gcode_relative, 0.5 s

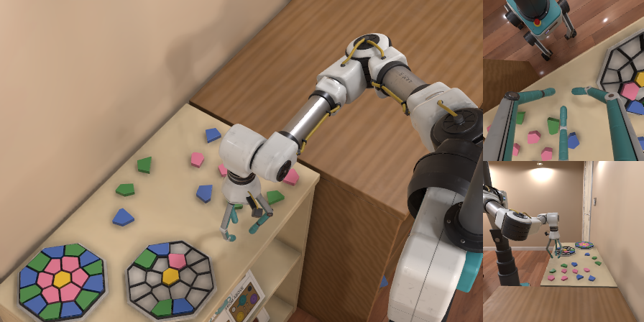R 435 -136 45, 0 1 -100, 94 34 1, 40, tips 0 -26 200, 23 13 199, -23 13 199. Base. Camera 54 676 1418, 26 -57 -78, -90 -43 1

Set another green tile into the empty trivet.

G91 G1 X-17.5 Y-106.3 Z-9.2 A0.0 B0.0 C-25.8 S40.0
